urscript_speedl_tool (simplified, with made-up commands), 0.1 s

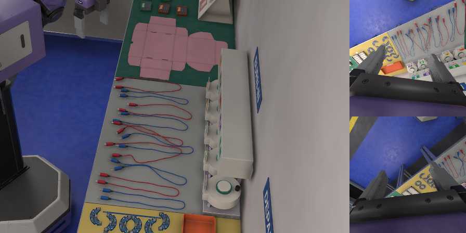R -501 1007 1059, 0 100 0, 60 0 80, 94. L -172 913 1313, 0 100 0, 60 0 80, 94. Base. Camera 2329, 6 70 71, 100 -9 0

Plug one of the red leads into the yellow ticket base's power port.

right: speedl(in_tool([0.000, 0.000, 0.000, 0.00, 0.00, 0.00]), a=5)
right: rq_move(0)
left: speedl(in_tool([0.000, 0.000, 0.000, 0.00, 0.00, 0.00]), a=5)
left: rq_move(0)
set_base([0.234, 0.006, 0.64])
